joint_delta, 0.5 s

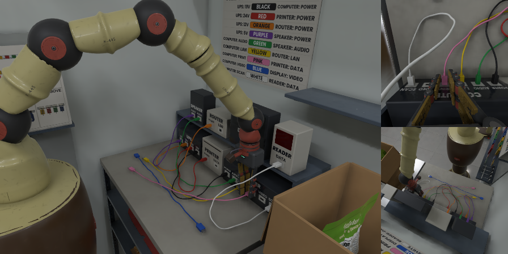R joints 14 42 26 72 1 36 -16, 706 -167 57, 7 0 -100, -2 100 0, 22. Torso joints 392. Base. Camera 85 -756 660, 50 77 -40, 84 -54 0

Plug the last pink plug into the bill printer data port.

R503474503519505501488503 B500500500
